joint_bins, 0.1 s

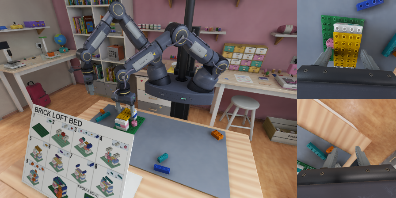R joints 41 23 5 98 -24 49 29, 380 -482 130, 1 0 -100, -78 -62 0, 45. L joints -50 73 -10 62 -5 60 49, 446 -204 85, 0 0 -100, -1 -100 0, 74. Torso joints 541. Base. Camera 994 162 557, -79 -33 -51, -39 92 0

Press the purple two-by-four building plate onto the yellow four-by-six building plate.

128 128 128 128 128 128 128 105 128 128 128 128 128 128 128 171 128 128 128 128
